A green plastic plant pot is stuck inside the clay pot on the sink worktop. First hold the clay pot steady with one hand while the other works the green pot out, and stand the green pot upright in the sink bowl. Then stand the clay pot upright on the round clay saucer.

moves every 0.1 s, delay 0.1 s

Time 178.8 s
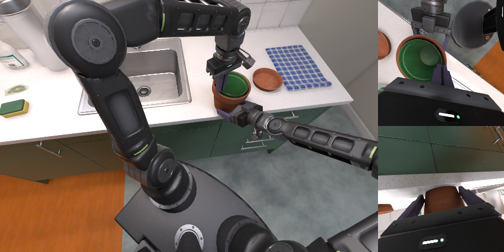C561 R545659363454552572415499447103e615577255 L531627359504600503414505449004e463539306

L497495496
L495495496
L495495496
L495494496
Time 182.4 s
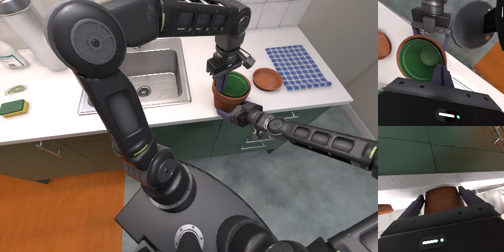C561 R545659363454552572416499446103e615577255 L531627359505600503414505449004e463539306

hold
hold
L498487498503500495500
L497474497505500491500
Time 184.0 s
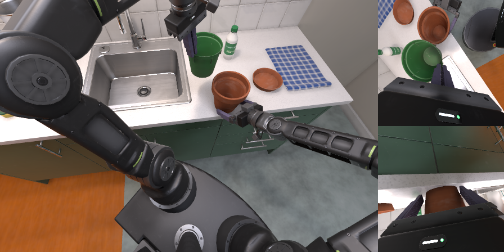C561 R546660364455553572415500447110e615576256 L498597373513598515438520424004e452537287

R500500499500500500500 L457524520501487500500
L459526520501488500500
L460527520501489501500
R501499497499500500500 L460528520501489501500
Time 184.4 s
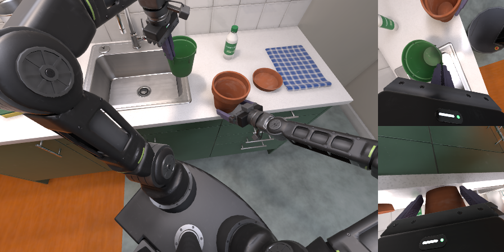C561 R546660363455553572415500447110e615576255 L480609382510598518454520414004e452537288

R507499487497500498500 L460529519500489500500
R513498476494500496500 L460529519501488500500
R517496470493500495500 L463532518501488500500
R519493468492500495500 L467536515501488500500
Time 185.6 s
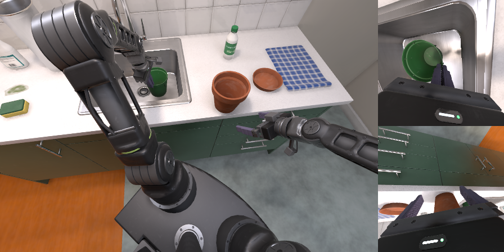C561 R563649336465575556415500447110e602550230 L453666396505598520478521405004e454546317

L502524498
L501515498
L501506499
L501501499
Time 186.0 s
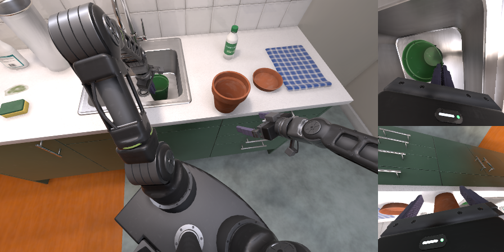C561 R563649336465576555415500447110e602550230 L453674396505598520478521405004e454548321

hold
R501499499
hold
hold
hold
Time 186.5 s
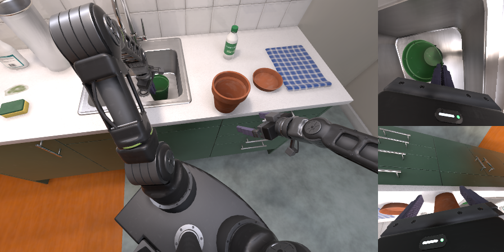C561 R563649336465575555416500447110e602550230 L453674396505598520478521405004e454548321

L501498499
hold
L500498499
hold
L500498499
L500499499
L500502499
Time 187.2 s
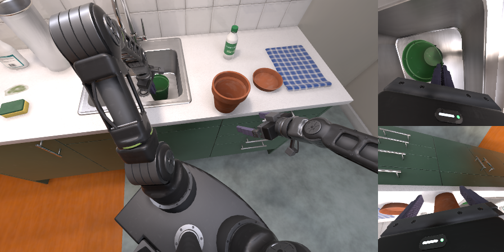C561 R563649336465575555416500447110e602550230 L453674396505598520478521405004e455548321

L500504499
L500504499
L500504499
L500504499
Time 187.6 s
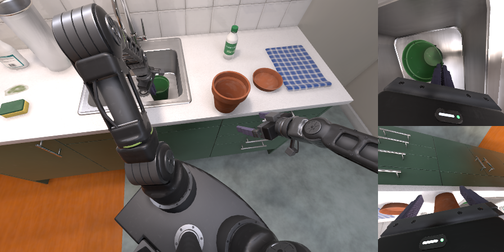C561 R563649336465575555416500447110e602550230 L453677396505598520478521405004e455549323

L500504499
L500498499
hold
hold
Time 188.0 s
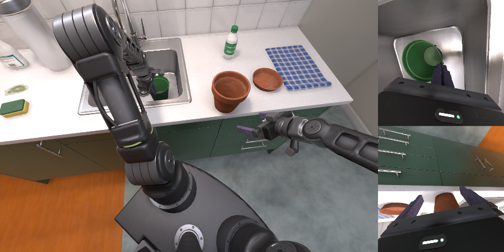C561 R563649336465576555416500447110e602550230 L453677396505598520478521405004e455549323

hold
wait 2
L501499499500500500517
hold
hold
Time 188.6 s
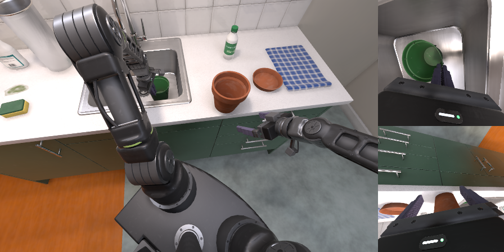C561 R563649336465575555416500447110e602550230 L454677396505598520478520405004e455549323

L500499498
hold
hold
L500494498501502500505
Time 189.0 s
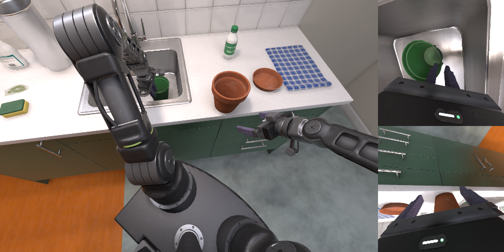C561 R563649336465575555416500447110e602550230 L454677396505598520478520405021e455549323

L499480495501507500500
L499466492500512500508
L501458490500515500500
L506455488500517499505
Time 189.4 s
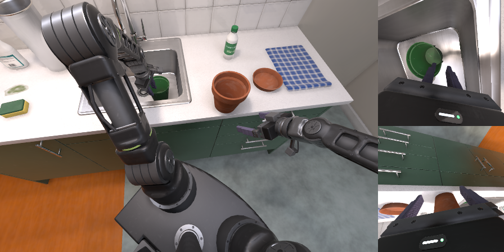C561 R563649336465575555416500446110e602550230 L453667393507598520466521409034e453544314

L512457487500518499500
L518461487500518499500
L526465486500518499500
L532469485500518499500
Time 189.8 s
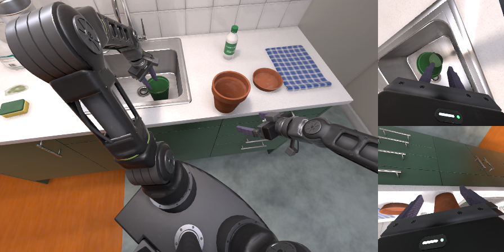C561 R563649336465575555416500446110e602550230 L461647388514597518440523423039e453539301

L538472485500518499500
L541474485500517499500
L543474484500517499500
L543475484500518499500
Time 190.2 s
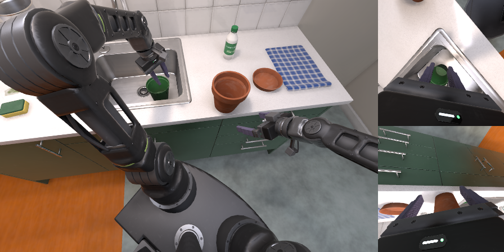C561 R563649336465575555416500446110e602550230 L476636382519597514424524440039e453538294

L543475484500518499500
L543477484500518499500
L543481484500518499500
L544485484500517499500
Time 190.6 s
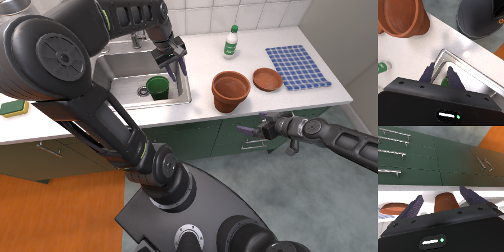C561 R563649336465575555416500447110e602550230 L496626376523597509410524463039e453537293

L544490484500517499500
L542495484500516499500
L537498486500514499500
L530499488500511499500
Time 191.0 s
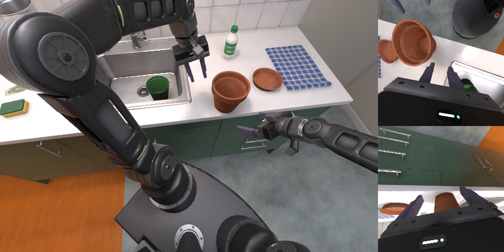C561 R563649336465575555415500447110e601550230 L515622369525597503404525487039e455538297

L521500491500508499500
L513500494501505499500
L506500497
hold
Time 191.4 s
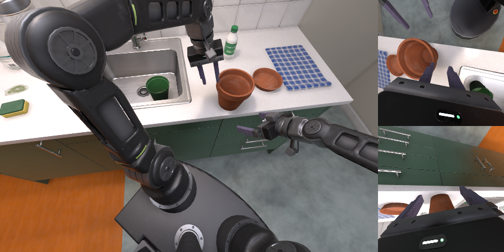C561 R563649336465575556415500447110e601550230 L523623366526597501403526498039e456538299

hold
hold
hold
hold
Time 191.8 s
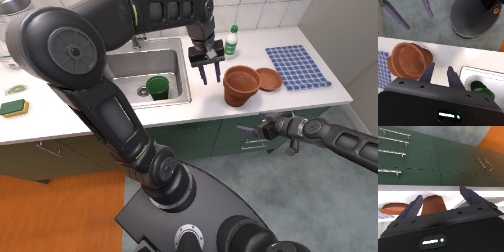C561 R563649336465575555416500447110e601550230 L523623366526597501403526497039e456538299

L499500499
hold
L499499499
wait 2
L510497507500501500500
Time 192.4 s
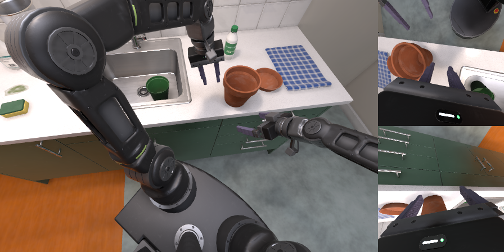C561 R563649336465575555416500447110e601550230 L523623366526597501403526497039e456538299

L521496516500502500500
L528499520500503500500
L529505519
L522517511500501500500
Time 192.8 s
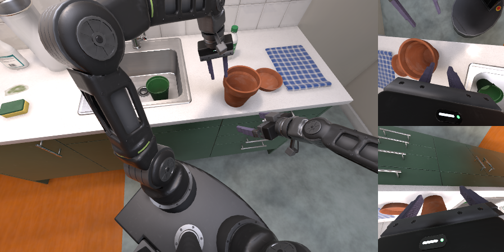C561 R563649336465575556415500447110e601550230 L534623374526597499403526500039e463541311

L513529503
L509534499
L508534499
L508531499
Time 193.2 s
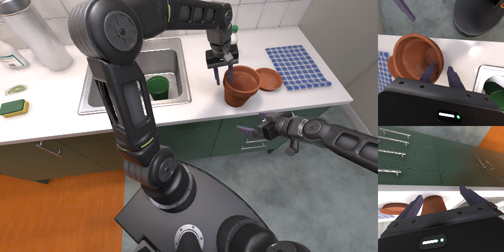C561 R563649336465575556415500447110e601550230 L539638375525597499403525501039e467543318

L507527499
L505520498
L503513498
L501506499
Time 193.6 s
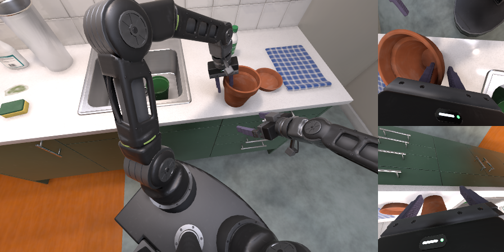C561 R563649336465575555415500447110e601550230 L542647375525597499403525501039e470545322

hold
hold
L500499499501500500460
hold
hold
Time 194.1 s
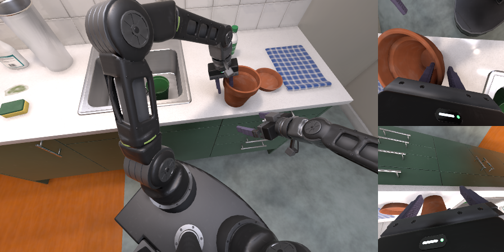C561 R563649336465575555416500447110e601550230 L542648375526597500403526501039e470545322

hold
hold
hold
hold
